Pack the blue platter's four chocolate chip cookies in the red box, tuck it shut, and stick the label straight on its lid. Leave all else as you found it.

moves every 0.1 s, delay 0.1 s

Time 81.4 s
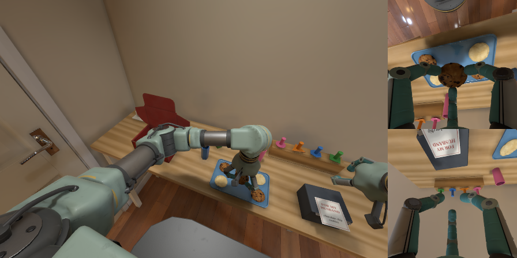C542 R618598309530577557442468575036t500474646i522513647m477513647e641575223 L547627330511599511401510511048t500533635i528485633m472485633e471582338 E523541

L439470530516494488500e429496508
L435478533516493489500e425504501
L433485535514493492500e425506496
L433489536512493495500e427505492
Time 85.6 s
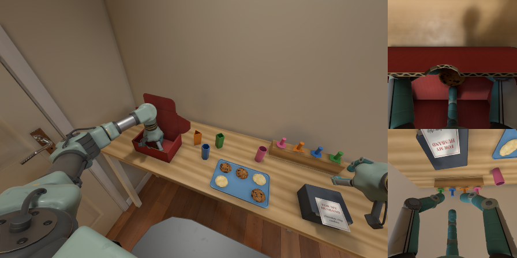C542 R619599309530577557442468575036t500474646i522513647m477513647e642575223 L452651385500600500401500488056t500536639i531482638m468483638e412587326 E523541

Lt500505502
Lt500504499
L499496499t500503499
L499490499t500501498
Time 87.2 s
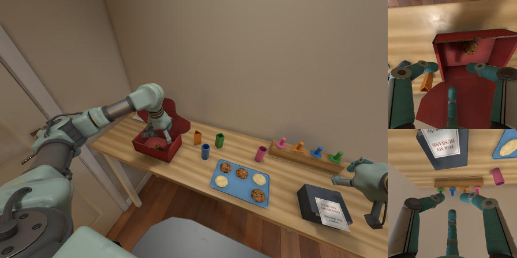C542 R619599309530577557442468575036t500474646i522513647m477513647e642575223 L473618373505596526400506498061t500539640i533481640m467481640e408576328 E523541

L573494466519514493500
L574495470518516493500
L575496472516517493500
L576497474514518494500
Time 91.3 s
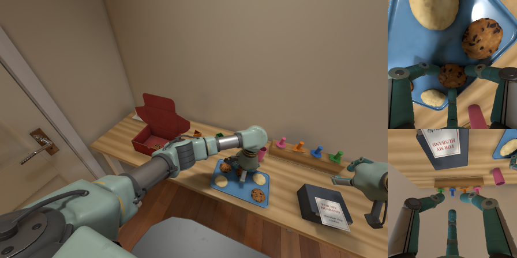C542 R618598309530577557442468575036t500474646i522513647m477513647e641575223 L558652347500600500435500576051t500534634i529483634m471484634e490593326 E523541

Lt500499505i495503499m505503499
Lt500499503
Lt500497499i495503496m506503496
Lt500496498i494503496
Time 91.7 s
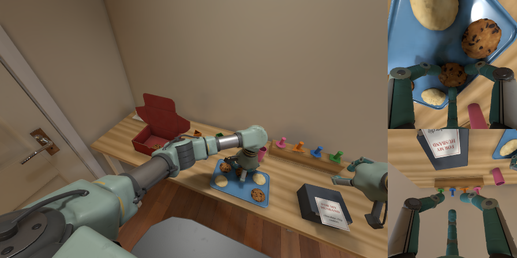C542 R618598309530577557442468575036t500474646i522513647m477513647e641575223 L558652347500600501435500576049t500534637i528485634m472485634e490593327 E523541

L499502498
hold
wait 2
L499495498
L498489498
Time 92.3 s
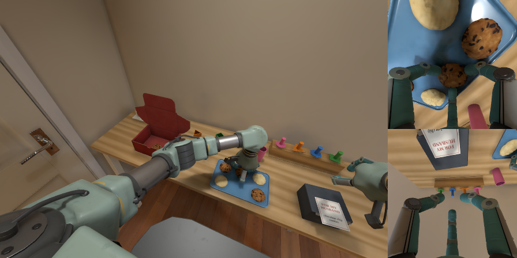C542 R618598309530577557442468575036t500474646i522513647m477513647e641575223 L558652347500600500435500576049t500533635i528485633m472485633e490593326 E523541

L498476498501499498500
L497462499503498497500t500496498i494503498m505503498
L496446499505497494500e486482515
L493434500507496492500
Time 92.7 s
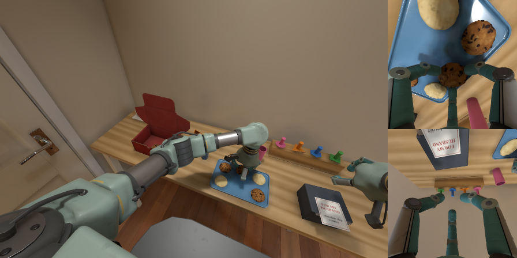C542 R618598309530577557442468575036t500474646i522513647m477513647e641575223 L558643346503600502434500575048t500533635i528485633m472485633e487589329 E523541

L484431502510492488500
L473435505513489485500
L459450508515485482500
L449464509517482480500e429504513
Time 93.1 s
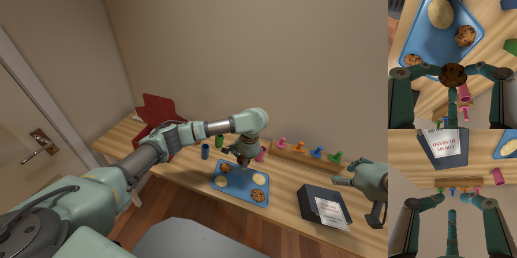C542 R618599309530577557442468575036t500474646i522513647m477513647e641575223 L554626348513598513428501570048t500533635i528485633m472485633e480584334 E523541

L442475511517480479500e424514505
L439482511517479479500e424520497
L433486513515478481500e424518492
L429488515512477484500e423513489
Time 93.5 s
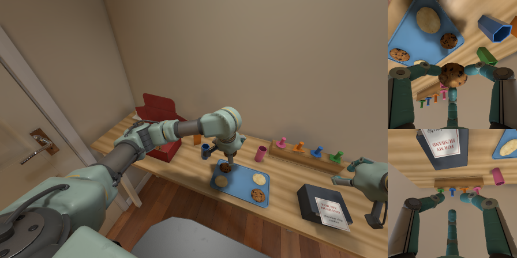C542 R618598309530577557442468575036t500474646i522513647m477513647e641575223 L536618352530588537415508552048t500533635i528485633m472485633e452588337 E523541

L425491517508477489500e427505488
L423494519502478494500e432496488
L422496520497479499500e438487489
L422498520492480503500
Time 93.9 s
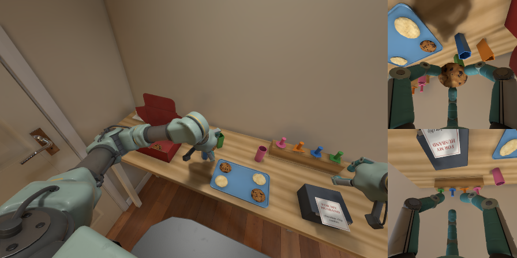C542 R619598309530577557442468575036t500474646i522513647m477513647e642575223 L514616359528583548406514531048t500533635i528485633m472485633e430588334 E523541

L423500521488481505500
L424502523485482506500i495502498
L424503525483484506500
L425505528481485506500
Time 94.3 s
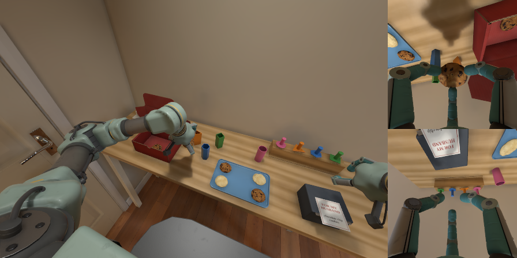C542 R619598309530577557442468575036t500474646i522513647m477513647e642575223 L493617364517589542402512513048t500533635i528485633m472485633e418582331 E523541

L427507531478487506500
L430509533476488506500e482486494
L433510534475490505500
L437510532476491505500
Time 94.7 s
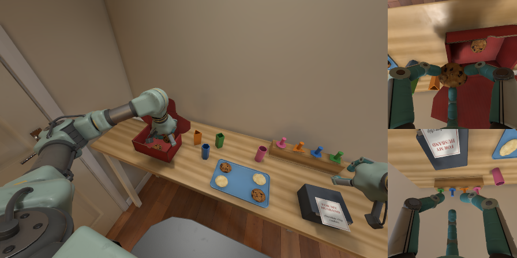C542 R619598309530577557442468575036t500474646i522513647m477513647e642575223 L469620375505598520400506496048t500533635i528485633m472485633e407575328 E523541

L448509527480493504500
L460507519485495503500
L476503511
L488501505496498501500
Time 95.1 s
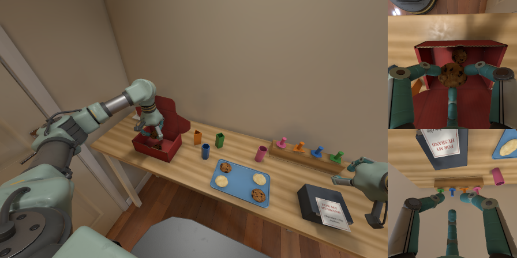C542 R619598309530577557442468575036t500474646i522513647m477513647e642575222 L455623381501600501401501489048t500533635i528485633m472485633e407572328 E523541

L495499501
hold
hold
hold
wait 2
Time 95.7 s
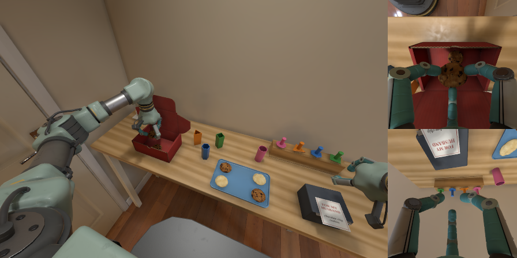C542 R619598309530577557442468575036t500474646i522513647m477513647e642575223 L454623382500600500401500488048t500533635i528485633m472485633e408572329 E523541

L501498498
hold
hold
L501499499
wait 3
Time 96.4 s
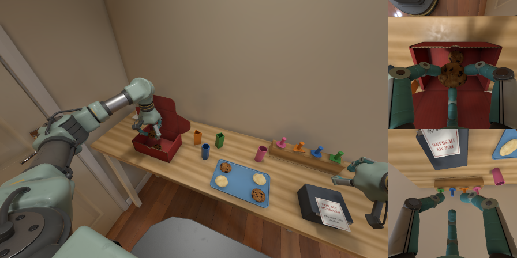C542 R619598309530577557442468575036t500474646i522513647m477513647e642575223 L454623382500600500401500488048t500533635i528485633m472485633e408572329 E523541

L498504501
L496512503
L494527506
L494541507
L495551506
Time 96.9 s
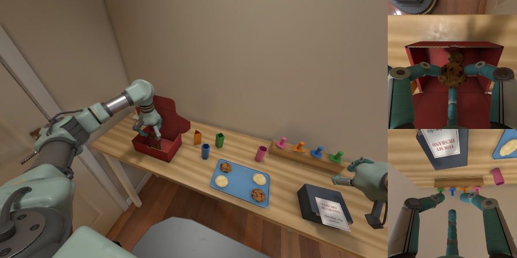C542 R619598309530577557442468575036t500474646i522513647m477513647e642575223 L453627383500600500401500488048t500533635i528485633m472485633e409576329 E523541

L497554503
L498547501
L499537499
L499526499
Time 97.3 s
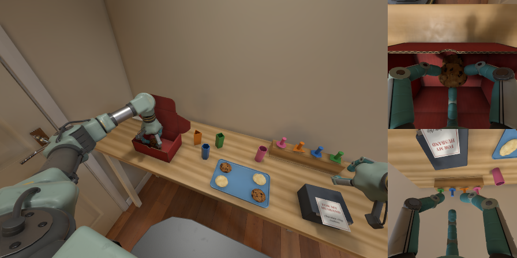C542 R619598309530577557442468575036t500474646i522513647m477513647e642575223 L452641385500600499401500488048t500533635i528485633m472485633e411582327 E523541

L500518498t500496498i496502499m504502499
L500509498t500499500i499501500m501501500
L500501499t500501501i501500501m499500501
L500497499t500502502i502499503m498499503
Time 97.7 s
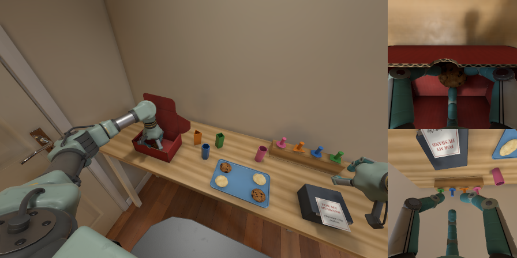C542 R619598309530577557442468575036t500474646i522513647m477513647e642575223 L452649385500600500401500488049t500533635i528484634m472484633e412585326 E523541

Lt500504504i503498504m497498504
Lt500504505i504498505m496498505
Li503498504m497498504
Lt500502502m498498503
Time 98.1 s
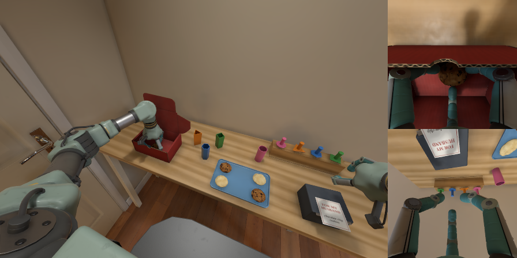C542 R619598309530577557442468575036t500474646i522513647m477513647e642575223 L452648385500600500401500488058t500538640i532482639m468482639e412585327 E523541

Li501499501
L500497499
L500492499t500500499
L500484499
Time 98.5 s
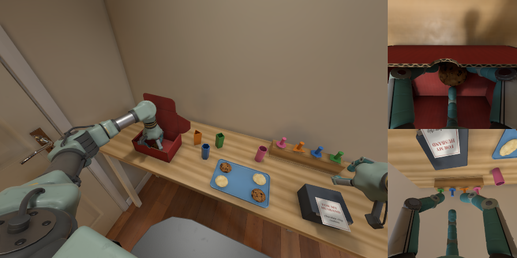C542 R619598309530577557442468575036t500474646i522513647m477513647e642575223 L452648385500600500401500488061t500538641i533481640m467481640e412585327 E523541

L500469498
L500455498
L501440498
L505432496502500500500
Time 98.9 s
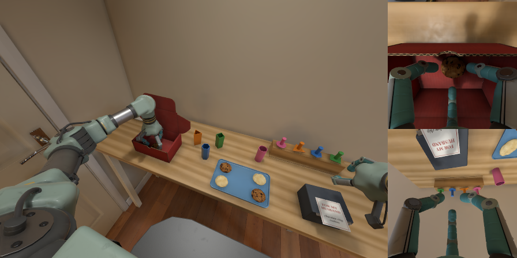C542 R619598309530577557442468575036t500474646i522513647m477513647e642575223 L452637385500600500401500488060t500538640i533481640m467481640e410580328 E523541

L519436487507501499500
L534447477513501497500e492484500
L550464467518501496500
L559476461521501494500
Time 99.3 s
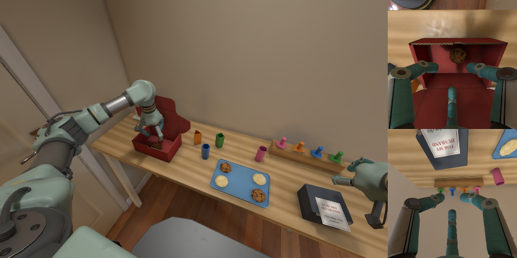C542 R619598309530577557442468575036t500474646i522513647m477513647e642575223 L460621380502599510401503489060t500538640i533481640m467481640e406573328 E523541

L565486458521502494500
L567490457520502493500
L569493458517503492500
L569494459514503491500e534518513
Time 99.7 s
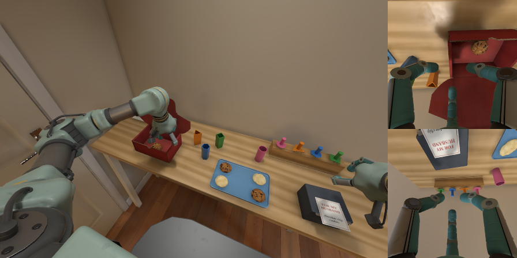C542 R619598309530577557442468575036t500474646i522513647m477513647e642575223 L480617369509595531401511492060t500538640i533481640m467481640e409576329 E523541

L569495459510504491500e541519515
L568496459507504490500
L568496460504504490500
L568496461503504490500
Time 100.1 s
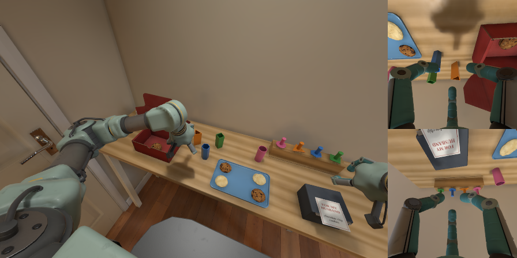C542 R619598309530577557442468575036t500474646i522513647m477513647e642575223 L501616358519590540402521498060t500538640i533481640m467481640e422581333 E523541

L569497461501505491500
L569498461500505492500e563513511
L569500461498505495500e568511509
L569502461495505498500e572509506
